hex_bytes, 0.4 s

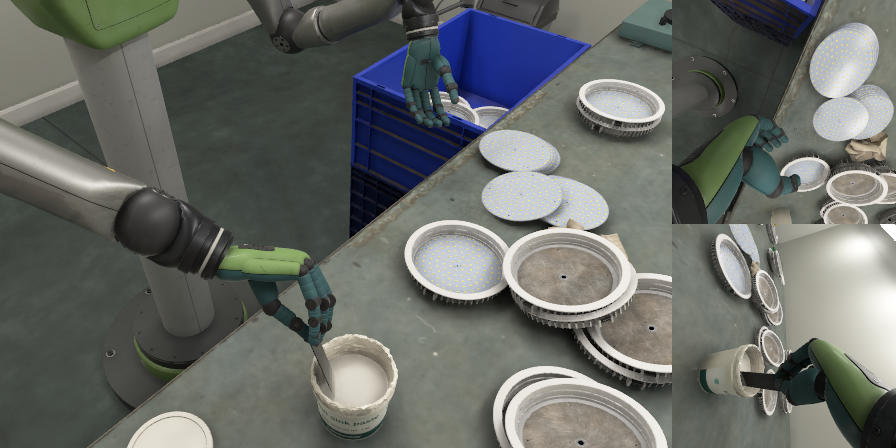R -30 543 392, 41 75 -52, 89 -23 39, 0, tips 16 44 123, 21 55 126, 5 51 125, -12 47 121, -28 50 110. L 207 555 898, 31 38 -87, 14 -92 -36, 52, tips 15 -13 124, 21 -80 125, 4 -81 126, -13 -81 122, -28 -82 109. Camera 718, 0 69 73, 100 0 0

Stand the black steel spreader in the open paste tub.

93F7C199E800800800FED800800800800800800800800800800800800800800800802800800800800800761800800800800800800800800800800800800800800800
